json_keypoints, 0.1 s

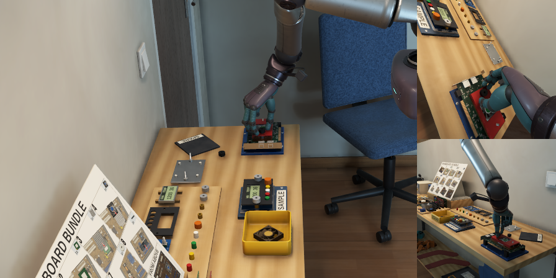R 505 -165 885, 0 -1 -100, 80 60 0, 28, tips 14 25 125, 24 69 125, 6 68 125, -10 40 65, -22 39 59. Base. Camera 335 1633 1756, 16 -88 -44, -99 -14 -8
{"arm": {"points": [505.0, -164.4, 1004.7, 485.8, -179.9, 884.8, 524.3, -150.9, 884.6], "thumb": [14.4, 25.3, 124.5], "index": [23.8, 68.8, 125.3], "middle": [5.9, 68.4, 125.1], "ring": [-10.0, 40.4, 65.5], "little": [-21.6, 39.2, 59.4]}, "base": [0.0, 0.0, 0.000]}

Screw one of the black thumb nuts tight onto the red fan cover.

{"arm": {"points": [503.7, -167.4, 1004.0, 497.8, -190.6, 884.0, 509.4, -144.1, 884.0], "thumb": [14.5, 25.2, 124.6], "index": [23.7, 67.9, 125.4], "middle": [5.9, 68.5, 125.1], "ring": [-10.0, 40.2, 65.6], "little": [-21.5, 39.7, 59.2]}, "base": [-0.2, 0.0, 0.000]}
